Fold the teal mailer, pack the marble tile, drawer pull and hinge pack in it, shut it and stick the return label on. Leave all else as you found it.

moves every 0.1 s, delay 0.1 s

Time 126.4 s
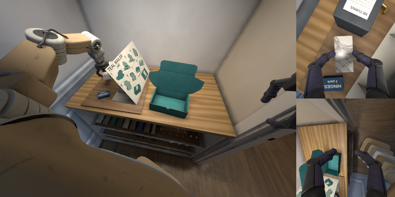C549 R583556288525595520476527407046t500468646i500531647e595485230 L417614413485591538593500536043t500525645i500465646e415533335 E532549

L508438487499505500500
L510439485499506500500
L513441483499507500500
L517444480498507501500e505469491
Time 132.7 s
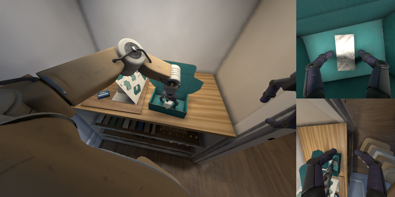C549 R582556289525595520476527407046t500468646i500531647e594485231 L535639358512596525589501454067t500542646i500458647e482541328 E532549

Lt500489500i500512500
Lt500496499i500507499
Lt500487497i500520495
Lt500479493i500532489
Lt500476492i500535487
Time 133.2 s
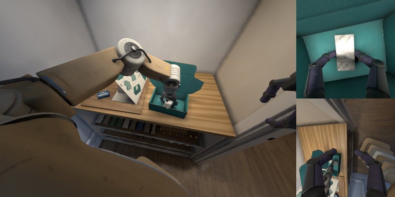C549 R582556289525595520476527407046t500468646i500531647e594485231 L535639358513596525589500454045t500530646i500469646e482541328 E532549

Lt500475492i500535487
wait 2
L496492499500497500500
L493485500500494500500
L488486503500489500500
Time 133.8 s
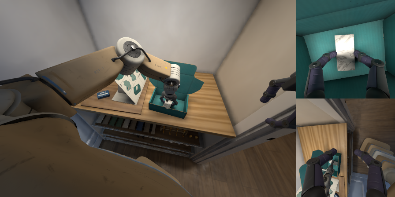C549 R582556289525595520476527407046t500468646i500531647e594485231 L534637358512596525590500456044t500529645i500469646e482540328 E532549

L485493503500486500500
L485500503500486500500
L488504502501489500500
L493507500501494500500e500514501
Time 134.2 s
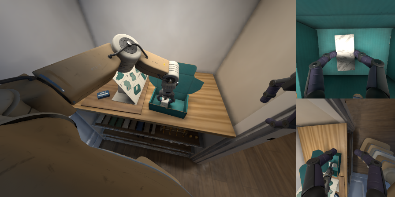C549 R582556289525595520476527407046t500468646i500531647e594485231 L529636360507596527596500474044t500529645i500469646e479538330 E532549

L497508499
L499505499
hold
L499499499
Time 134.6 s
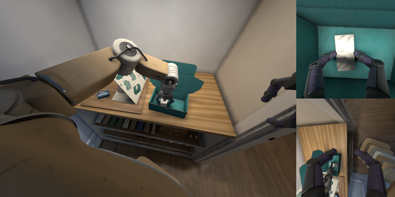C549 R582556289525595520476527407046t500468646i500531647e594484230 L528638360506596528597500477044t500529645i500469646e479541330 E532549

hold
hold
hold
L499500499
hold
hold
L499498499
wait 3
L499499499t500485496i500522494
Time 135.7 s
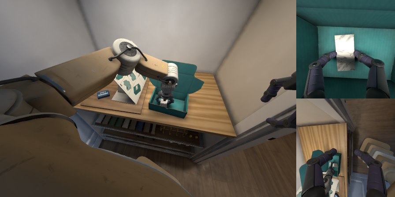C549 R582556289525595520476527407046t500468646i500531647e594484231 L528638360506596528597500477044t500529645i500469646e479541330 E532549

Lt500497500i500504500
Lt500502500i500498500
L499500499t500504500i500497500
Lt500504500i500496500
hold
Lt500503500
Lt500503500i500497500
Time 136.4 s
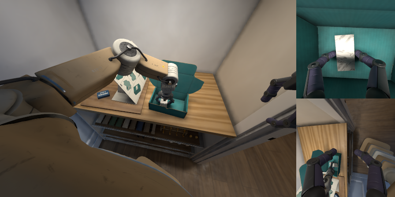C549 R582556289525595520476527407046t500468646i500531647e594484231 L528638360506596528597500477052t500534645i500466646e479542330 E532549

Lt500503500i500496500
hold
hold
L499499499i500497500
hold
Li500498501
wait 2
R495510509500491497500e492500506 L499491498t500499500
R491521521499481493500e484499512 L499484498i500500501
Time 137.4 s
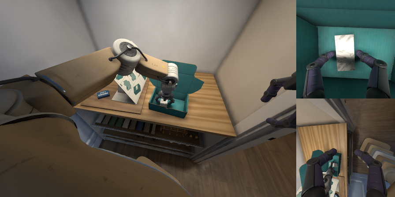C549 R582556289525595520476527407046t500468646i500531647e594484231 L528638360506596528597501477057t500536645i500462646e479542330 E532549

R489528528499475491500e481502519 L498477498t500501500i500502500
R487531531499472490500 L498473497
R487533531500471490500 L499471497
R487534533500470490500 L499470497t500501501
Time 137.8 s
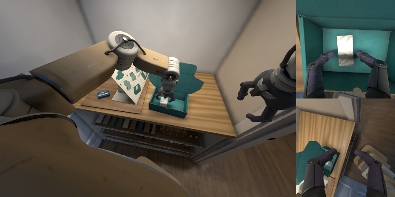C549 R579567300528592527510525404046t500468646i500531647e587485238 L528630359506596528597500477057t500536645i500463647e477536331 E532549

R488534533500470490500 L499470497
R488533532500470490500 L498471496
R488533531500470490500 L498471496
R488534532500470490500 L496472495
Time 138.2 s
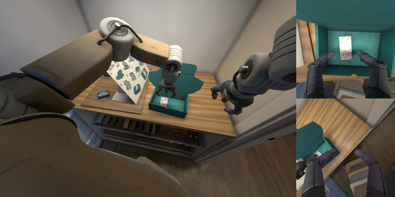C549 R574582314528588538553519417046t500468646i500531647e582494249 L527618358507596528597500477058t500537646i500463647e475527331 E532549

R487534533500469490500e496534523 L492472493
R488534533500470490500e502541522 L490474491
R490535533500472491500e505547520 L490479491e492483499
R493539533500475492500e504552518 L491483492e495482497
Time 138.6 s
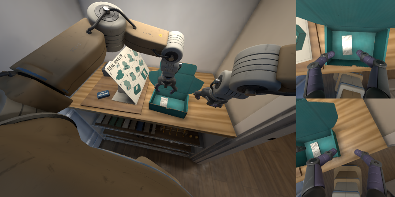C549 R569596329522585547585508447046t500468646i500531647e580507258 L525607356507596528597500477058t500537646i500463647e471520332 E532549

R500541529501485495500e502556516 L494490495
R505542524e500557512
R506533515501499499500e497542506
R504523507e496528504 L500498498
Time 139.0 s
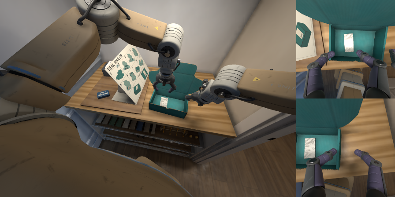C549 R568613342517584551595500468046t500468646i500531647e581529264 L522602354506596528597500477058t500537646i500463647e468515331 E532549

R501516502e498520502 Le502502500
R500513500e498518501
R501507499
hold
